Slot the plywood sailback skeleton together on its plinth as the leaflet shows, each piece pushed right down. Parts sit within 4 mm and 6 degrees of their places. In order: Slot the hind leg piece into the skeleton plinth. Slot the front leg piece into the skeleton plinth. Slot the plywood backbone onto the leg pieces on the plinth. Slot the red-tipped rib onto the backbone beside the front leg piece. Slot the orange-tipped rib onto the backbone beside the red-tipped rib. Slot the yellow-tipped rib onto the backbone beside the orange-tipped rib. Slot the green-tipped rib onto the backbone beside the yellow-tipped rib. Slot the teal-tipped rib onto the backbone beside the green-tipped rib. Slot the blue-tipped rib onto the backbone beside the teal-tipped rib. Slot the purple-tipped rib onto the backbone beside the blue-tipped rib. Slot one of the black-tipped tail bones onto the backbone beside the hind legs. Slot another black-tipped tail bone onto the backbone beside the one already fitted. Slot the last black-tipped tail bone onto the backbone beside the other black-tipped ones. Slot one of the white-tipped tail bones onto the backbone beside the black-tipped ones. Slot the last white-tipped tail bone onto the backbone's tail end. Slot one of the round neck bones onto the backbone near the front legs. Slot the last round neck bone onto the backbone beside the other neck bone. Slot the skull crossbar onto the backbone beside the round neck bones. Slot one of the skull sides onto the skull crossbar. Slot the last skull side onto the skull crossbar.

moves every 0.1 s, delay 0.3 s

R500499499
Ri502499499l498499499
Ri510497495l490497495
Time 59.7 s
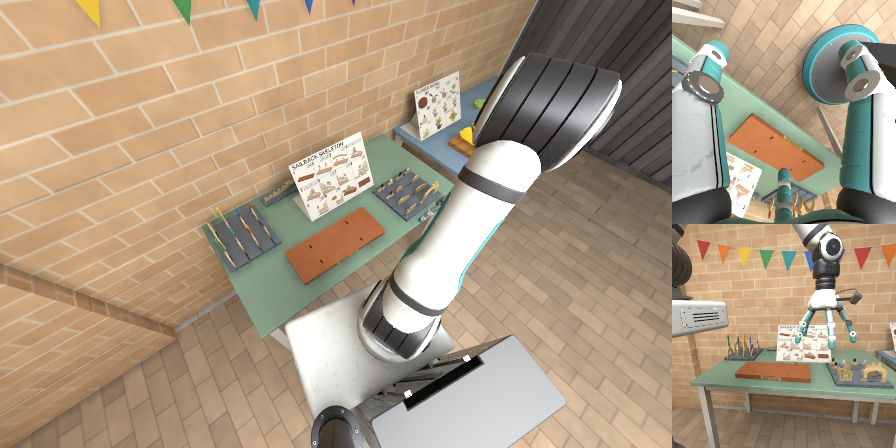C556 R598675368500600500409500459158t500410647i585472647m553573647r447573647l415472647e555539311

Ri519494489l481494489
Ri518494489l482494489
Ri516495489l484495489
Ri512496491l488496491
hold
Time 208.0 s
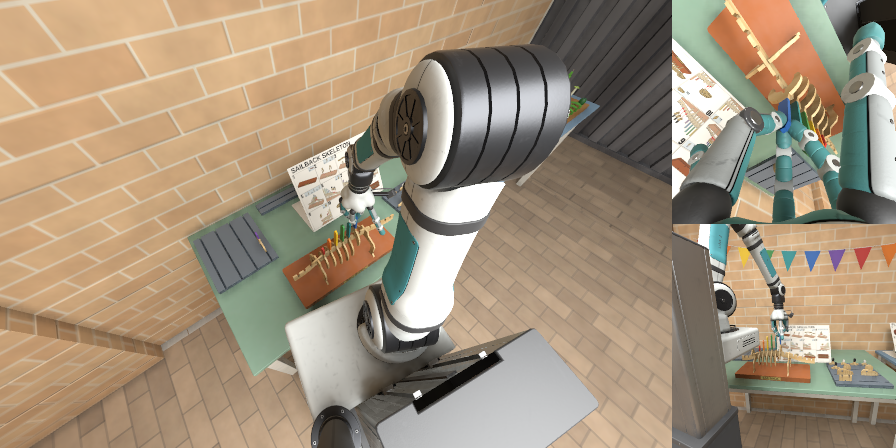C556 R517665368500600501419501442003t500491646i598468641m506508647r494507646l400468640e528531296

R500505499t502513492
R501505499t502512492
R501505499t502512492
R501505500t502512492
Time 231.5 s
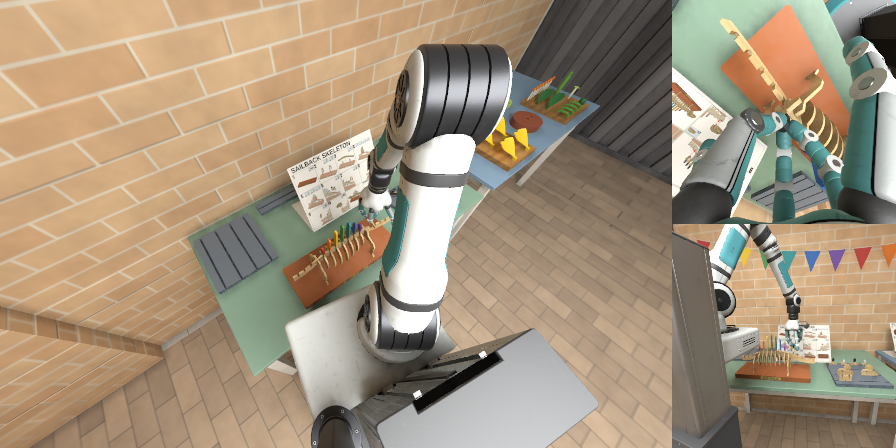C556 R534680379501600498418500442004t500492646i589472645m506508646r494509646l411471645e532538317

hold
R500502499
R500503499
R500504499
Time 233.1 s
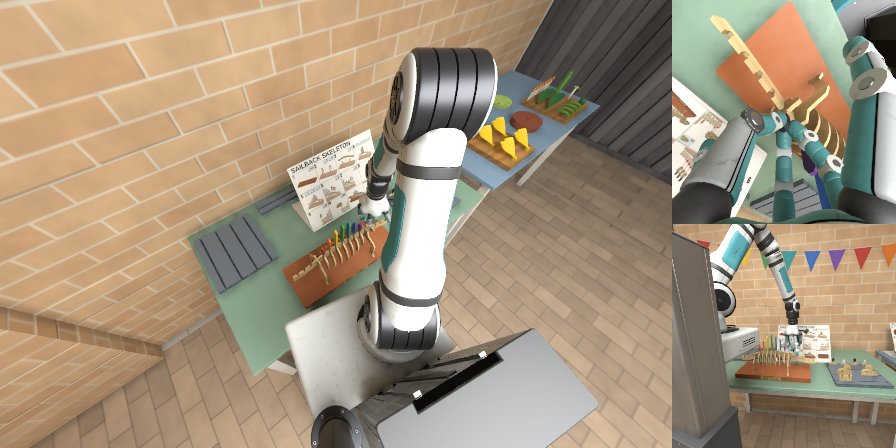C556 R534687379502600499418501442003t500491646i589472645m506508646r494508646l411471645e532541322

R501502499
hold
hold
Rt500507496m495494495r505495496
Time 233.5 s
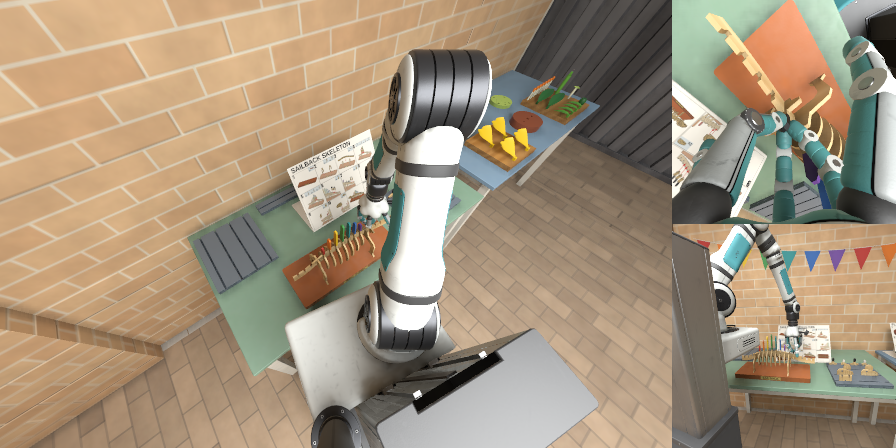C556 R534689379502600499418501442003t500491646i589472645m506508646r494508646l411471645e532542324

Rt500501500m499499500r501500500
Rt500499500m500501500r500501500
hold
Rt500499499m500500499r499500499
Rm501501499r499501499
Rt500495500i503499499m502503500r498503500l497499499
Rt500490500i511496494m504506500r496506500l488496494
Rt500492500i513495492l487496492
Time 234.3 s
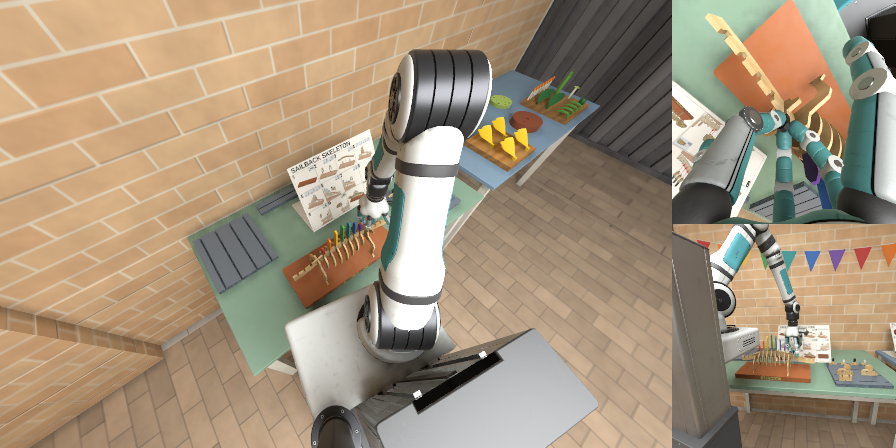C556 R534689379502600499418501442008t500489646i589472645m507510646r492510647l411471645e532542324

Rt500496500i513496492r498503500l485495489
Ri511496493l489496491
Ri508497494l491497493
Ri507498494
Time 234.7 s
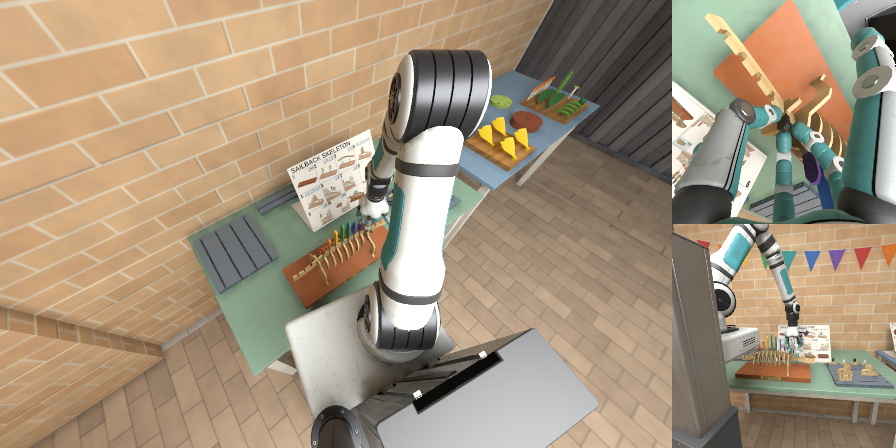C556 R534689379502600499418501442021t500481646i599468639m510515646r489515646l399467639e532542324

Ri504499496l497499497
Ri504499496
Rl499500499
hold
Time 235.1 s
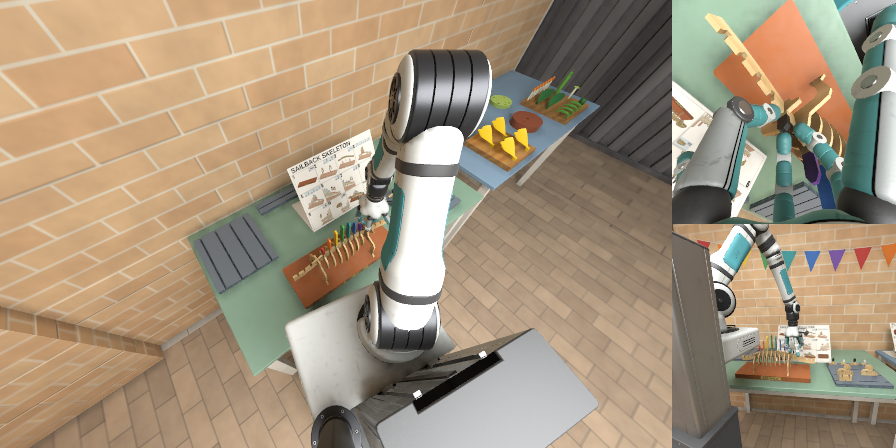C556 R534689379502600499418501442023t500480646i608465634m511516646r489515646l389464631e532542324

hold
R501496499
R501492500
R503484504500503500500
R507474512500509500500
R514472524500517500500
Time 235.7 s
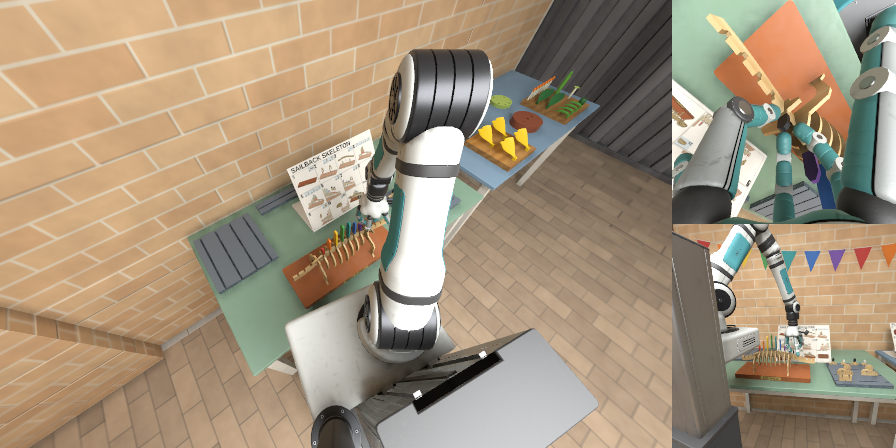C556 R534688379502600499418501442023t500480646i608465634m511516646r489515646l388464629e532541323

R523479538500526501500i504499496
R529490549500534501500
R532501555500538500500
R533513557501539500500
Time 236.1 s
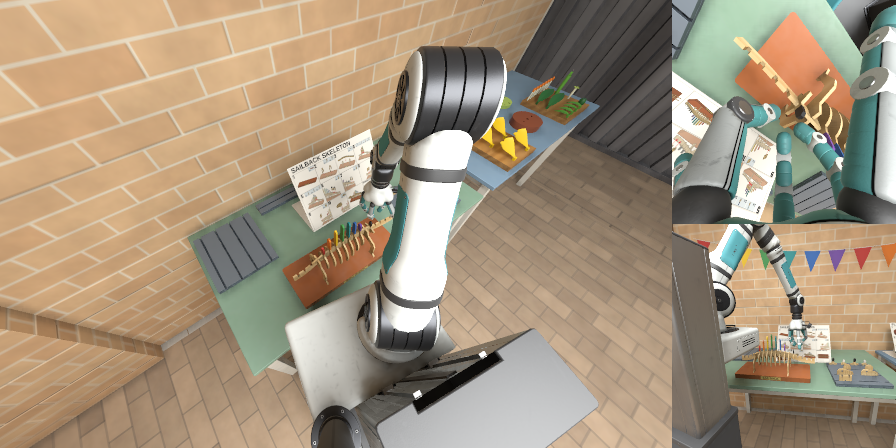C556 R540678390501600499407501464023t500480646i608465634m511516646r489515646l388464629e534540322

R533526557501539500500
R532537555501539500500i504498497
R531543553501538499500
R529544550502535499500i504499496
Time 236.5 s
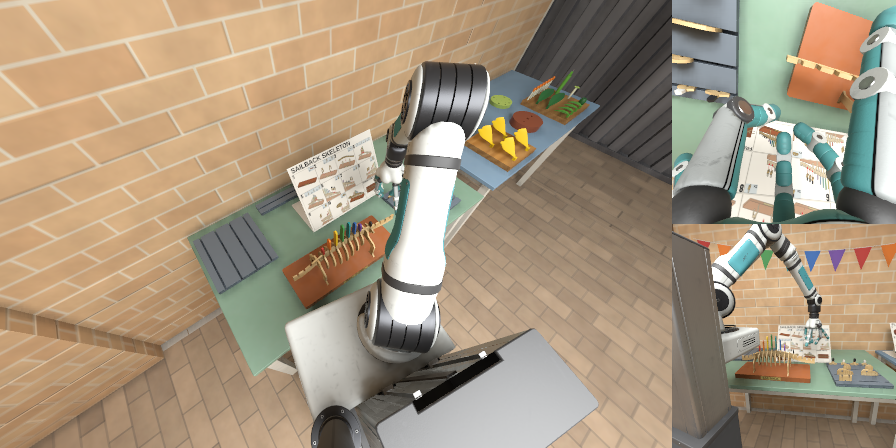C556 R553683414500600498402500522023t500480646i608465634m511516646r489515646l388464629e541554339

R525541543502530499500i503499497
R519534534502524500500
R512522521502516500500
R505510509501508499500
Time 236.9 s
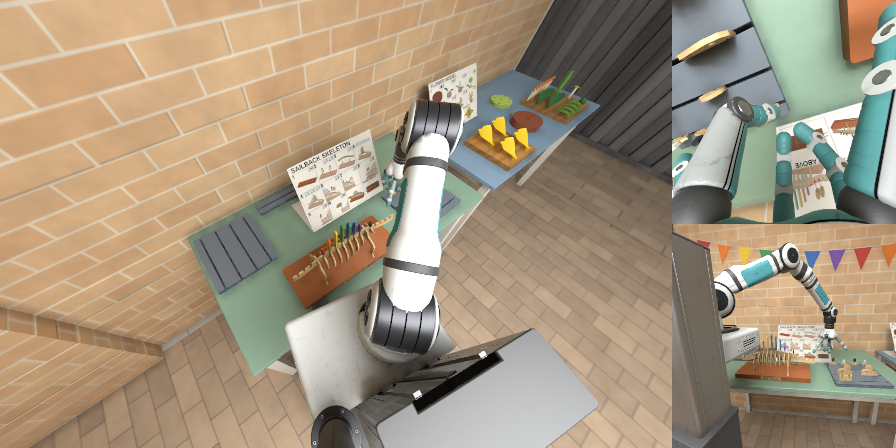C556 R566701436500600498427501568023t500480646i612464630m511516646r489515646l388464629e548579356

R501502502501502499500
hold
hold
hold
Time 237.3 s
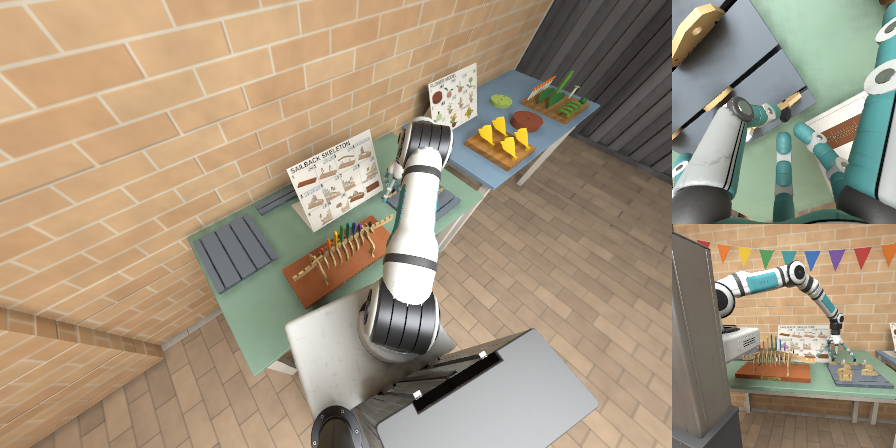C556 R569708442500600499438501579023t500480646i612463629m511516646r489515646l388464629e550589359

hold
R499499499
R498499500
hold
R499498499
hold
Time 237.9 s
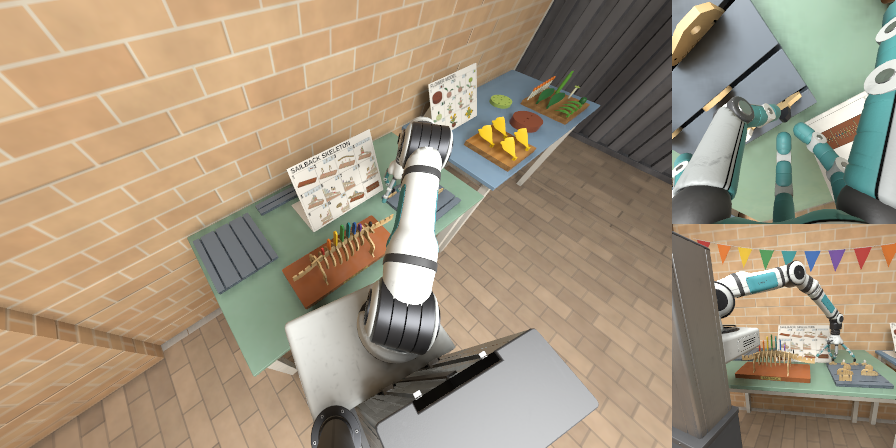C556 R569708442500600499438500578023t500480646i612463629m511516646r489515646l388464629e550589360

hold
R500506499t500502500m499499500r501499500
R500512499501500500500t500504500m498496500r503497500
R500512499t500504500
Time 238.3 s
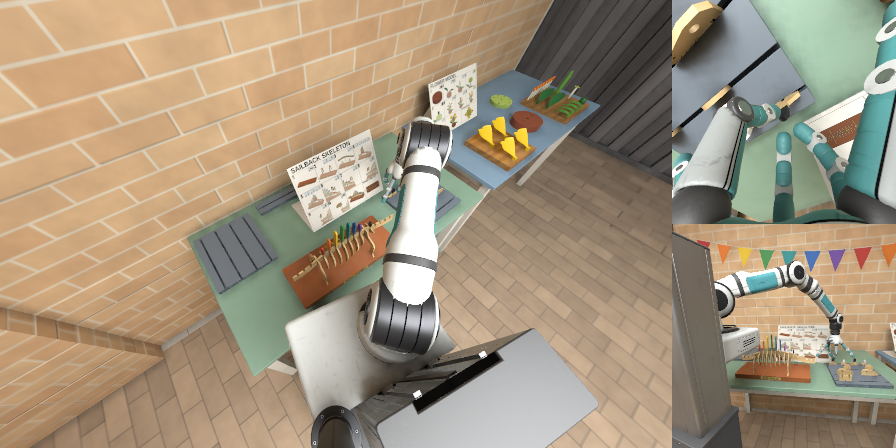C556 R569708442500600500438500578023t500480646i612463629m511516646r489515646l388464629e550589360

R500507499t500505500m498496500r503496500
Rt500504500m497496500r503496500
Rt500504500r503496500
Rt500505500m497496500r503496500
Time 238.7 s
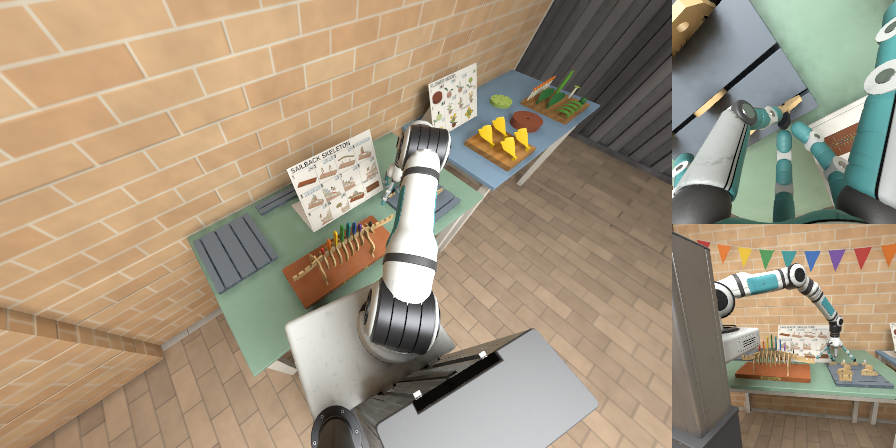C556 R569713442500600500438500578014t500485646i612463629m509512646r491512646l388464629e550592360

Rt500505500m497496500r503495500
Rt500501500m496496500r504495501
Rt500503498m497497498r503497498
R499498498t500509494i496501504m495494494r505493493l503501503
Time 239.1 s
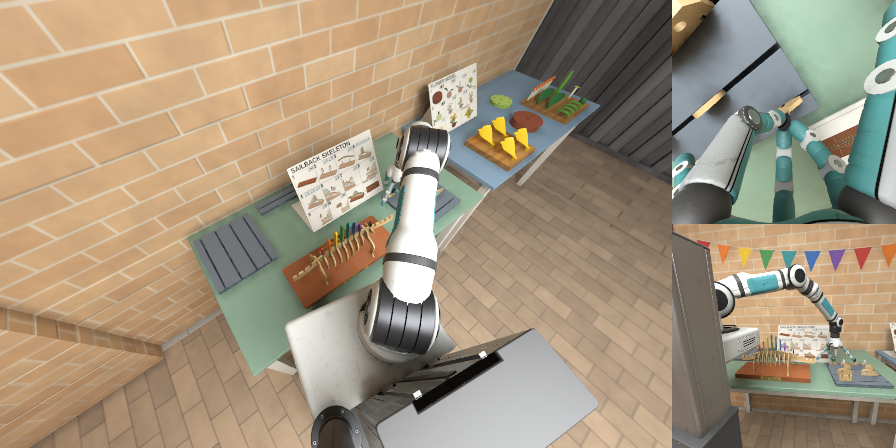C556 R569713442500600500438500578006t500490647i612463629m507509648r493509648l388464629e550592360

R500495498t500514491i494502505m492490491r508490490l506502505
R500490499t500514491i494502505r508489491l506502505
R500487499t500513492i494502505l506502505
R499488499i494502505l506502505
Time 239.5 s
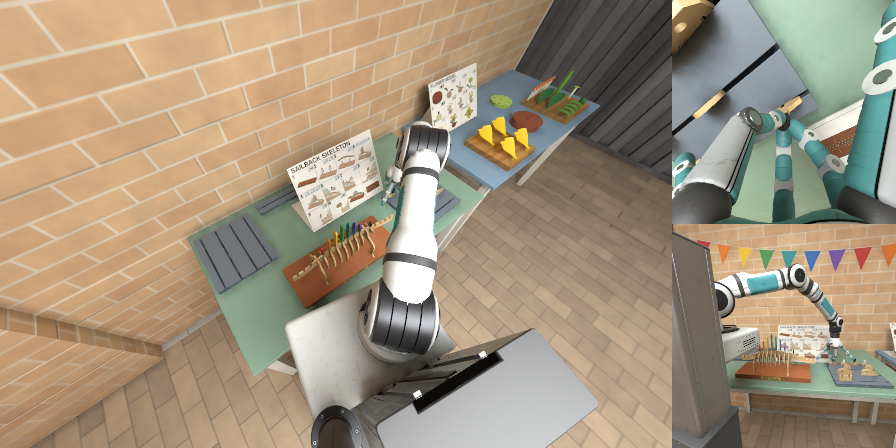C556 R569712442500600500438500578004t500491646i610464632m507508646r494508647l390464632e550591360

R499490499i494502505l506502504
Ri494502504l506502504
Ri495502503m492490492r508490492l507502504
R500499498l507502504
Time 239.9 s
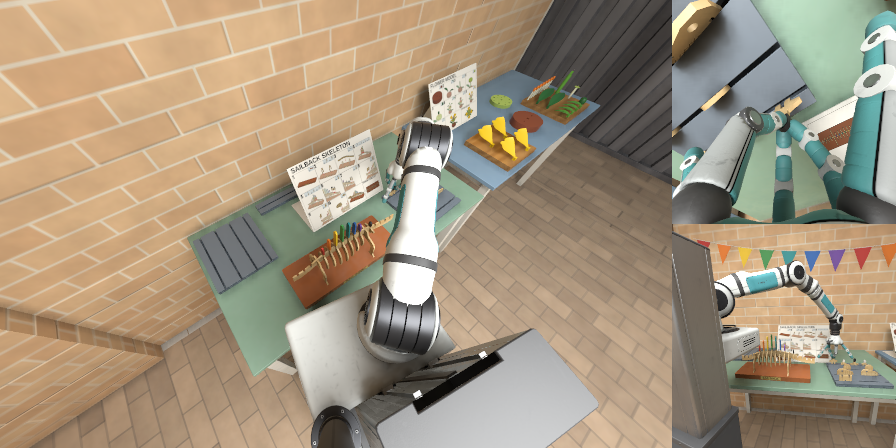C556 R569707442500600500438500578003t500491646i603467638m506508646r494508647l397467637e550588359

Ri495502503l507502504
Ri495502503m492490493l506502503
R498496496500498500500r508490493l505502503
R496491491500494500500
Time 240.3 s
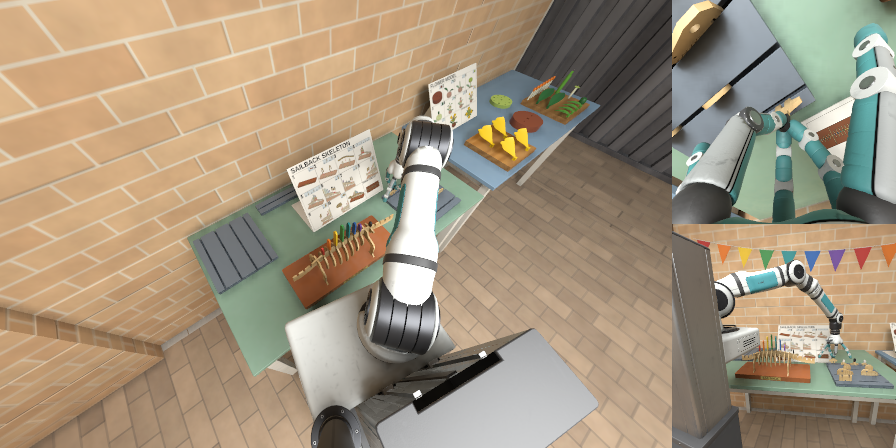C556 R569707442500600500438500578003t500491646i597468641m506508646r494508647l405469642e550588359

R489479479500485500500i498500501l502501501
R482468465500475500500
R477461454500467500500
R474459447499463500500
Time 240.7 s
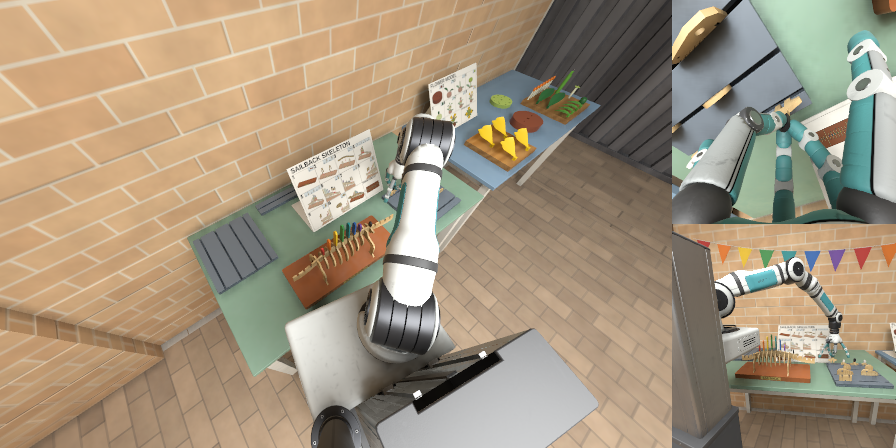C556 R568705439500600500432500574003t500491646i593470644m506508646r494508647l410471645e549585358

R471459443499459500500
R469462440498457500500
R469472438498456500500
R470484440498456500500
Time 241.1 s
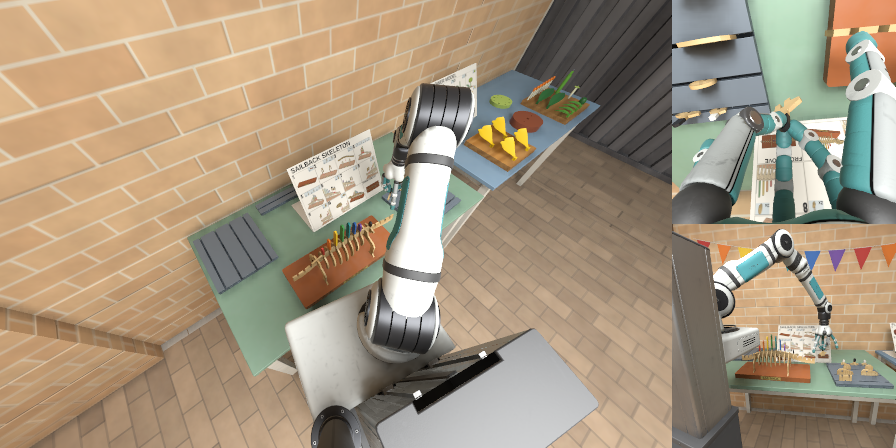C556 R556686416500600500403500524003t500491646i592470644m506508646r494508647l411471645e542556341

R473495446498461500500
R478503456498468500500
R486507470499478500500m491490492
R493508484500489500500
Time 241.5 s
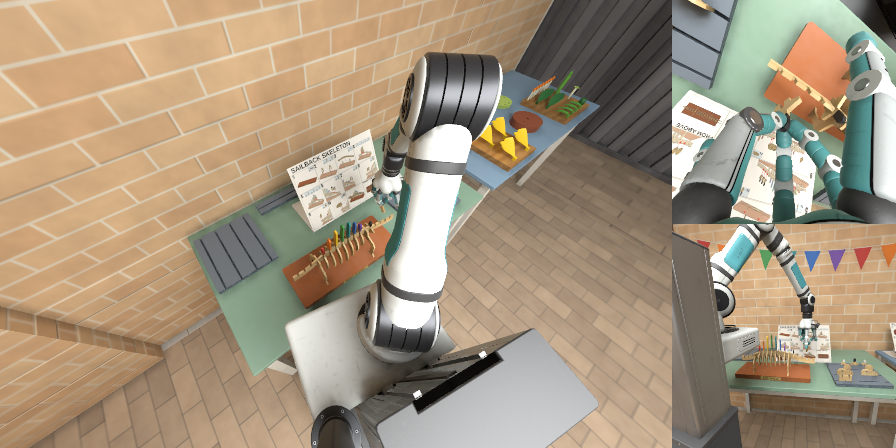C556 R544678394501600499405501468003t500491646i592470644m506508646r494508647l411471645e537544327

R497506494499496501500
R500502498
hold
hold
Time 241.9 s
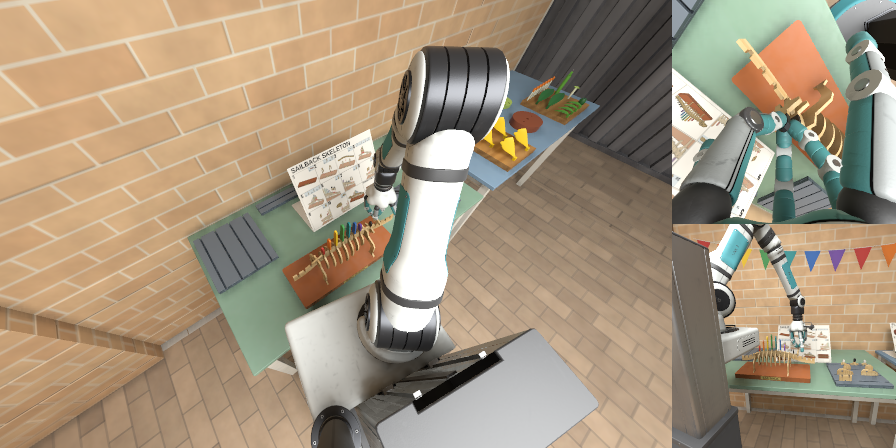C556 R539682383501600499418500443003t500491646i592470644m506508646r494508647l411471645e534540321

hold
hold
hold
R501500499r508491493
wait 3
R501500499501500500500
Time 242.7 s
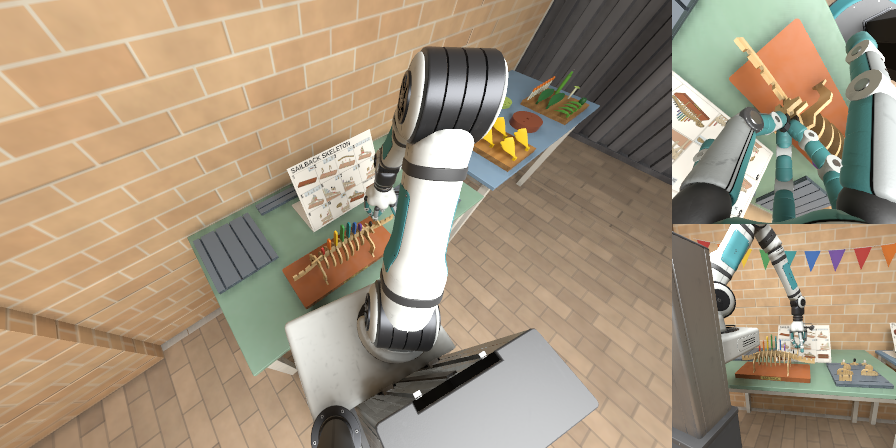C556 R539682383501600498418500443003t500491646i592470644m506508646r494508647l411471645e534540321

R501500499501499500500
R501500499
hold
R501502499
R500504499
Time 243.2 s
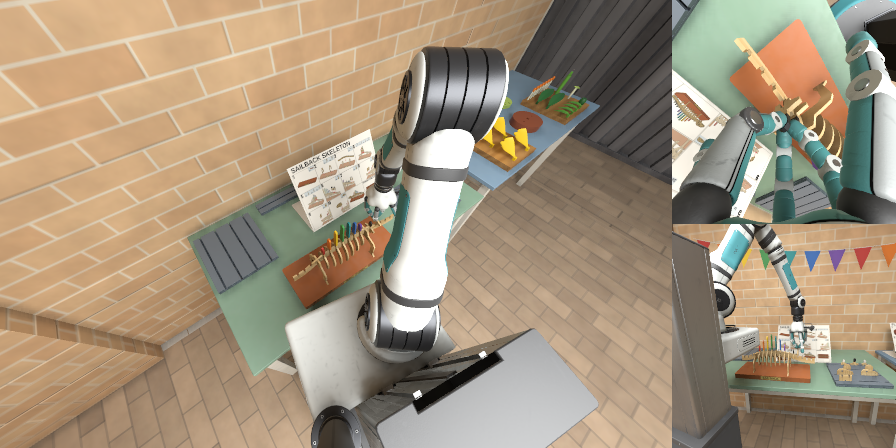C556 R539682383501600499418500442003t500491646i592470644m506508646r494508647l411471645e534540321

R500505499
R500505500
R501505500
R501505499
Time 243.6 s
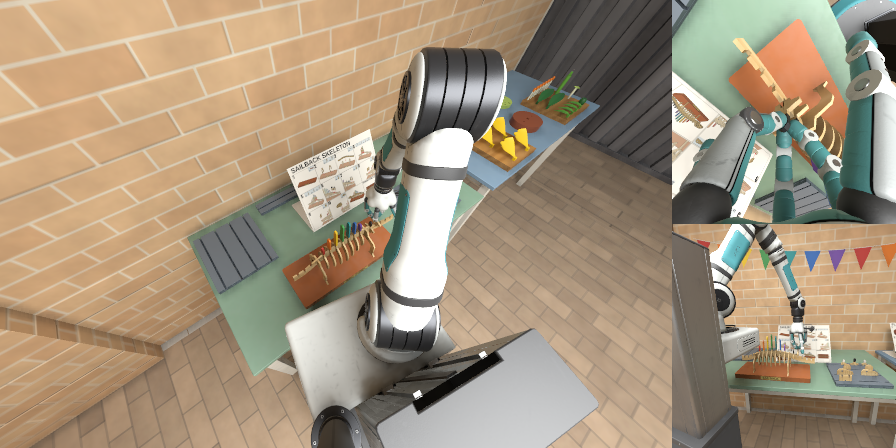C556 R539684383501600499418500442003t500491646i592470644m506508646r494508647l411471645e534541322

R501505498
R500505499
R500505499t499513492m490490492r508492494
R500505499
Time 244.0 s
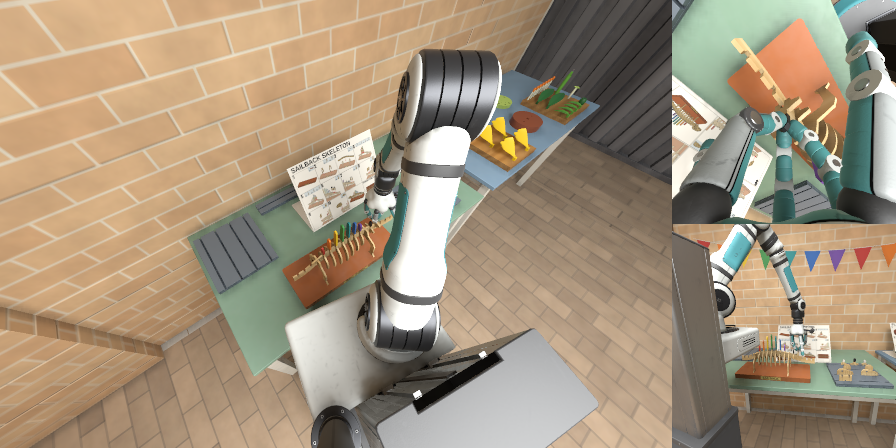C556 R539687383501600499418500442003t500491646i592470644m506508646r494508647l411471645e534542324

R501505499
R501505499
R501505499
R500505499
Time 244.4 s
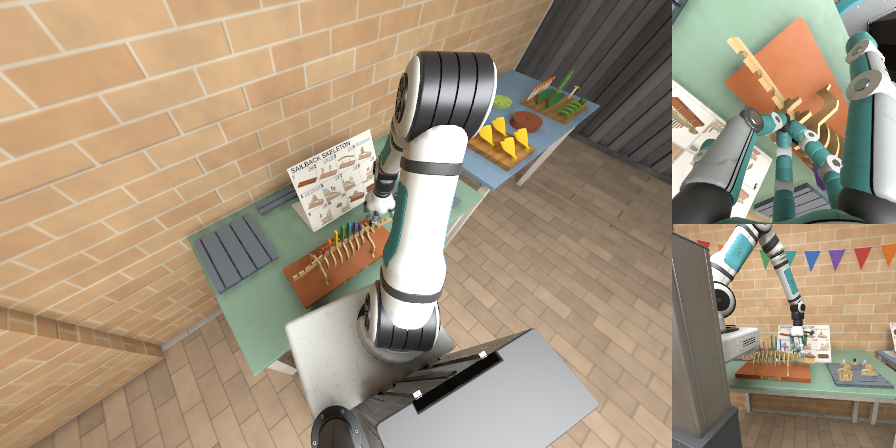C556 R539689383501600499418500442003t500491646i592470644m506508647r494508647l411471645e534543326

hold
hold
R501500499
hold
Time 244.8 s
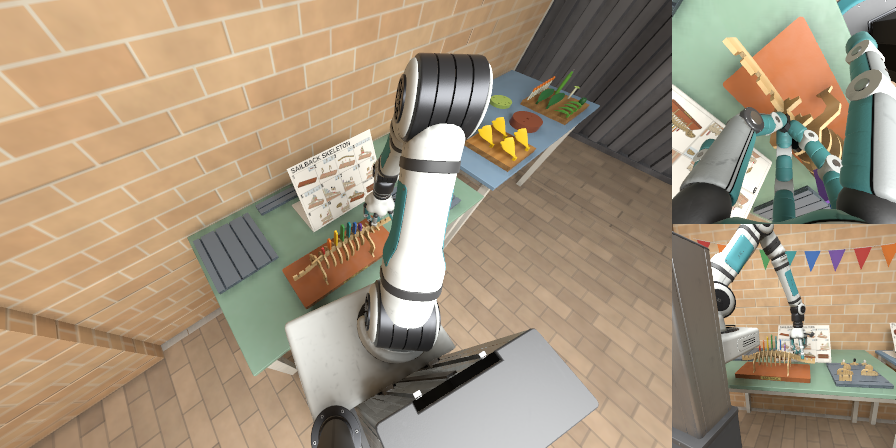C556 R539691383501600499418500442003t500491646i592470644m506508647r494508647l411471645e534544327

hold
R500499499t499513492m490489491
hold
hold
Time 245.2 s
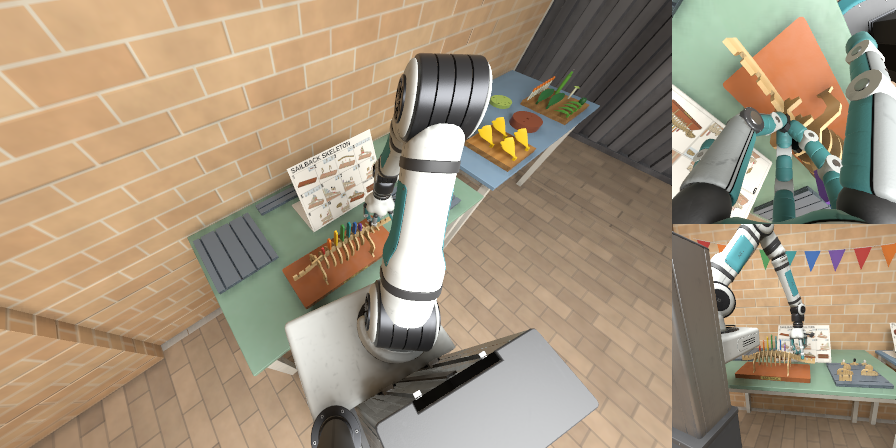C556 R539691383501600499418500442003t500491646i592470644m506508647r494508647l411471645e535544328

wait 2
Rt499512493
Rt500506497m495495496r504496497
Rt500500499m500500501r500501500
Rt500500499m500501500
Rt500499500r500501500
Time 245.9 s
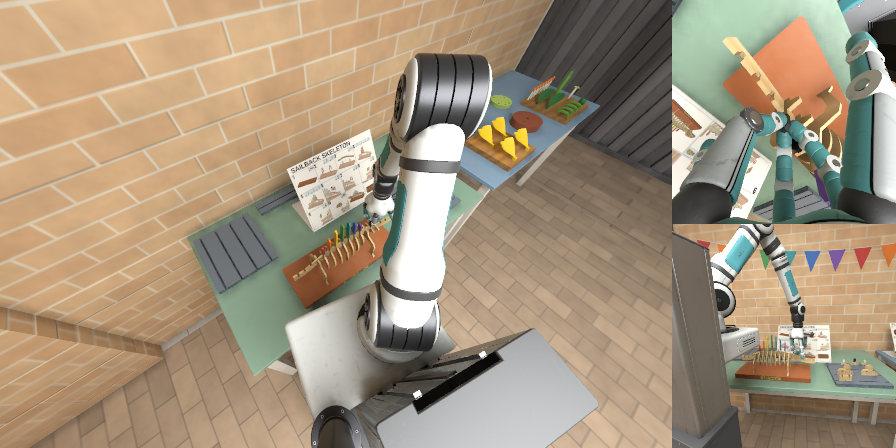C556 R539691383501600499418500442003t500491646i592470644m506508647r494508647l411471645e534544327

Rm500500499r500500499
Rt500499499m501501499r499501499
Rt500495499i503499499m503504499r497504499l497499499
Rt500490500i511496493m504505500r496506500l488496493
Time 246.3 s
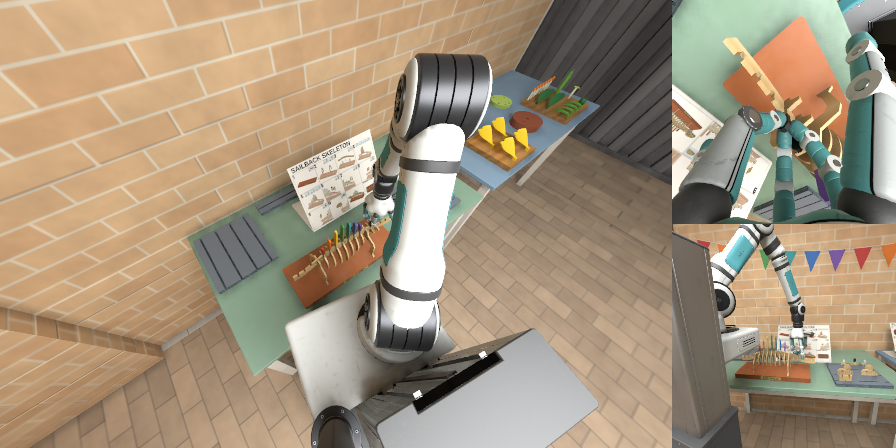C556 R539691383501600499418500442007t500490646i592470644m507510647r493510648l411471645e534544327

Rt500493501i511497493l487495492
Ri509497494r498503500l487496492
Ri509497493l489496492
Ri508498494l491497493
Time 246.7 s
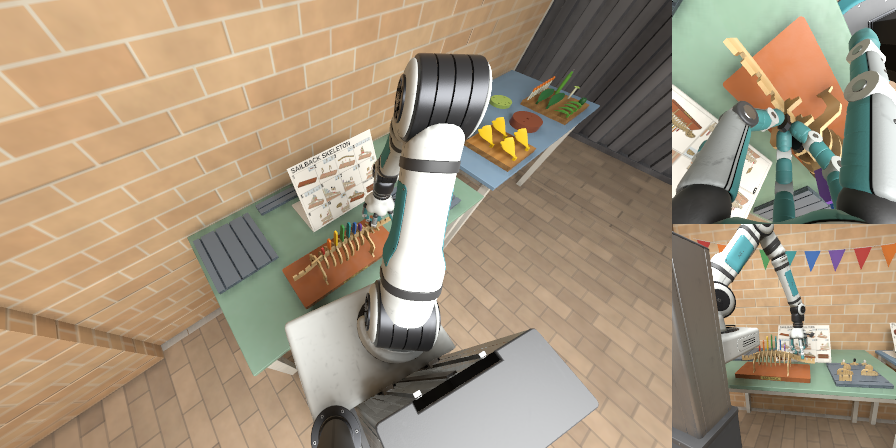C556 R539691383501600499418500442018t500482646i598468641m510514646r490514647l404469642e534544327

Ri506498495m500501500l493498494
Ri504499496
Ri504499496
hold
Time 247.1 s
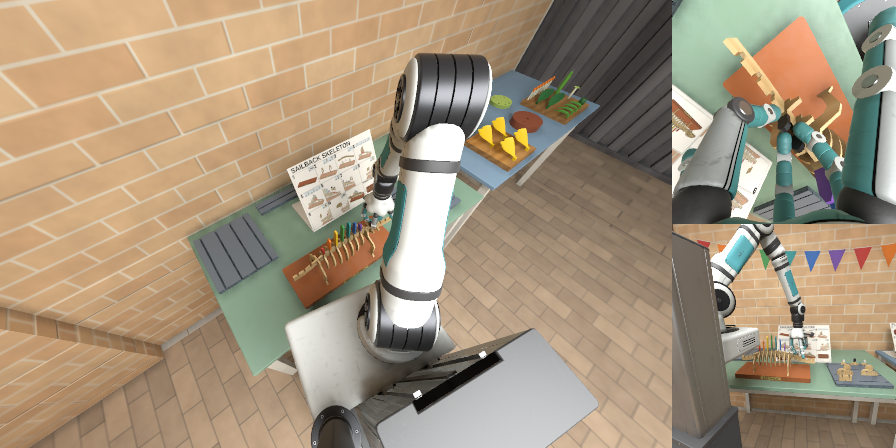C556 R539691383501600499418500442022t500481646i609465633m511515647r489516647l391465632e534544327

hold
R501498499
R501495499
R500491499
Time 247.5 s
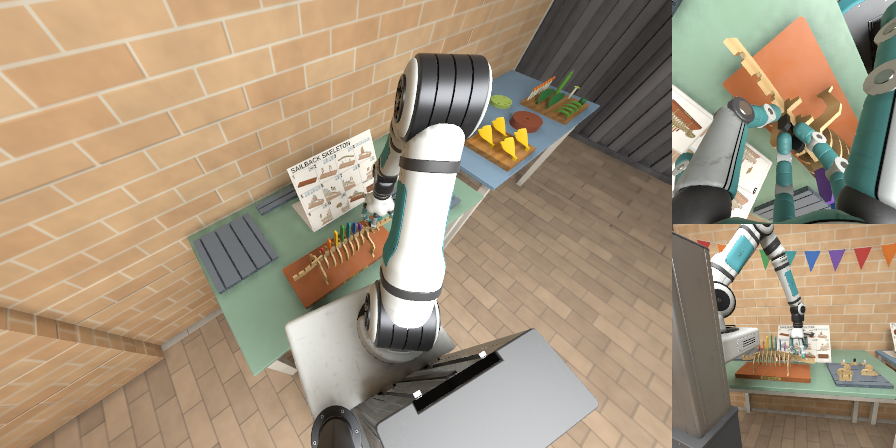C556 R539691383501600499418500442023t500481646i613464629m511516647r489516647l388464630e534544327

R500483499
R500474499
R501473499
R501481499
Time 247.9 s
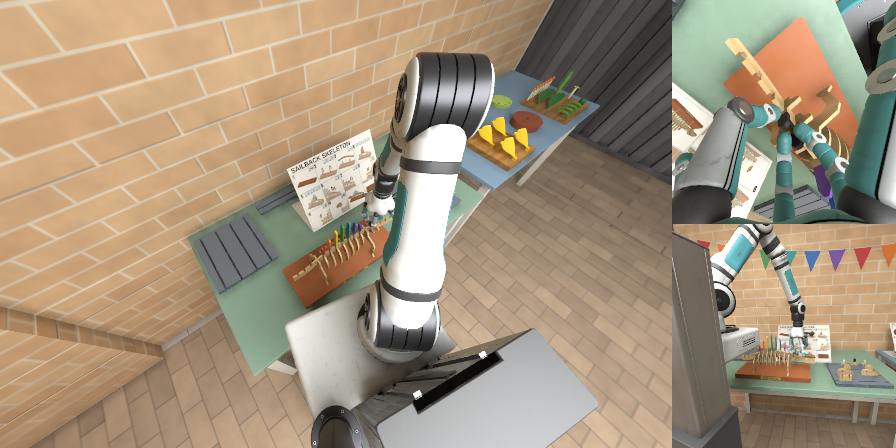C556 R539689383501600499418500442023t500481646i613463629m511516647r489516647l388464630e534542324

R500490499
hold
hold
hold
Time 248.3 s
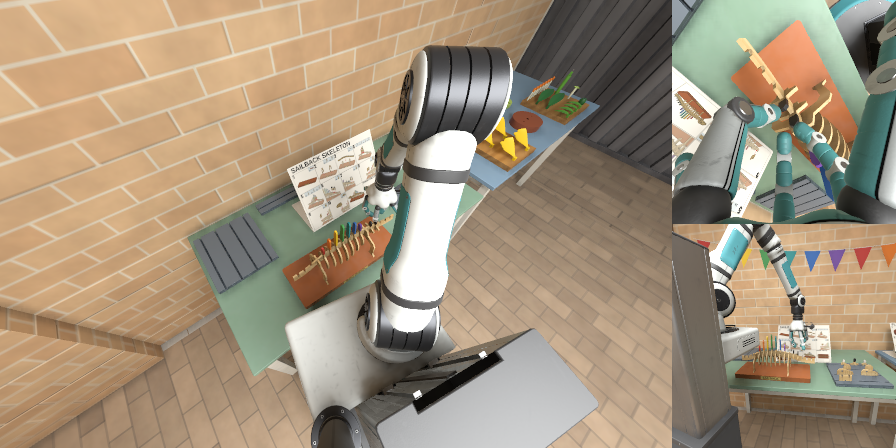C556 R539679383501600499418500442023t500481646i613463629m511516647r489516647l388464630e534539318

B501496500
B502485500
B504470500
R504500501500500500500 B506457500
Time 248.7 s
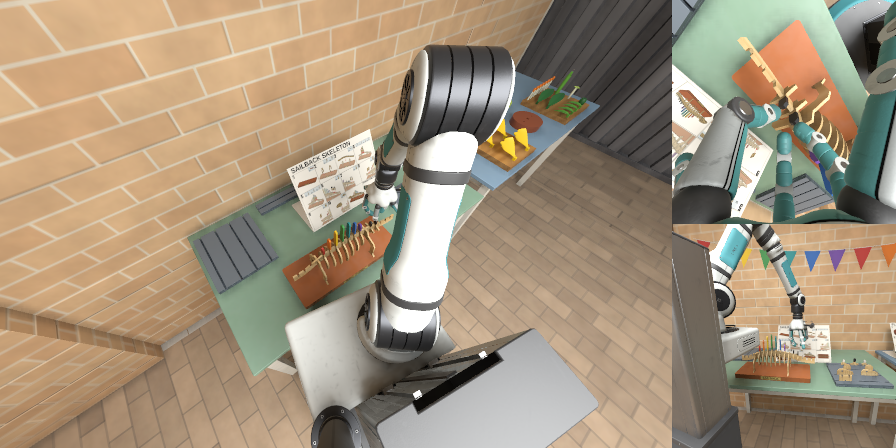C556 R539679383501600499418500442023t500481646i613463629m511516647r489516647l388464630e534539319

B507447500
B508442500
B508443500
R500499499 B507447500
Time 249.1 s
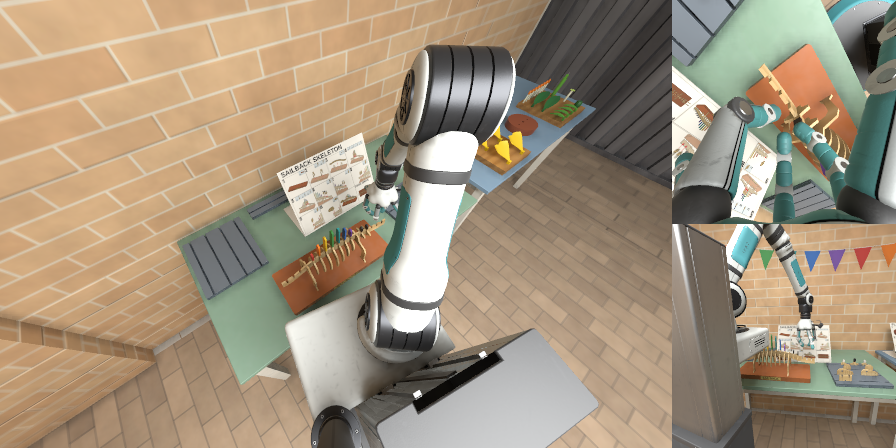C556 R540679383501600499418501442023t500481646i613463629m511516647r489516647l388464630e535539319

B506455500
B504467500
R498499498 B502481500
hold
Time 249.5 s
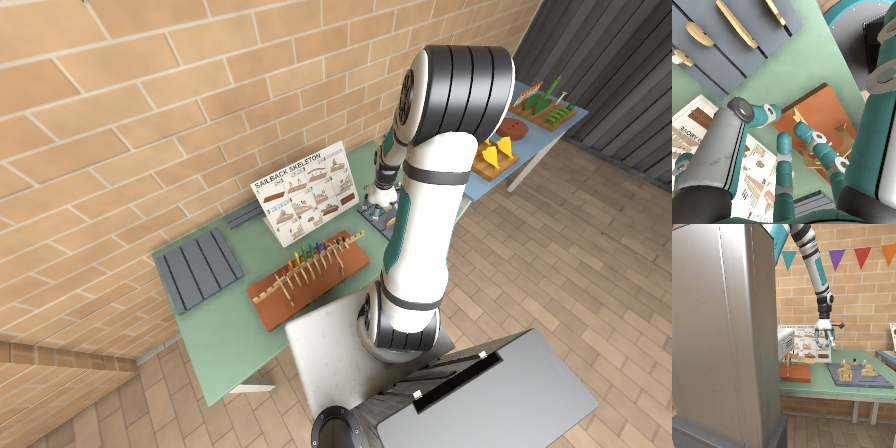C556 R539679383501600499418500442023t500481646i613463629m511516647r489516647l388464630e533539318

hold
hold
hold
hold
